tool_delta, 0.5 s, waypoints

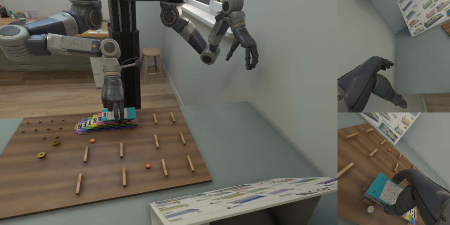R -162 441 542, -3 100 -1, 23 -1 -97, 69, tips 15 5 124, 24 89 125, 6 89 125, -10 41 61, -22 40 55. L 332 279 746, 3 100 -3, -56 4 83, 96, tips 15 12 123, 21 -106 124, 4 -106 125, -13 -107 122, -28 -104 102. Base. Camera 1311, 5 62 79, 100 -8 0

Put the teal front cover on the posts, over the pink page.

R501500503500500500485t500505500i500498500m500497500r500500500l500500500 L500500500t500500500 B500500500
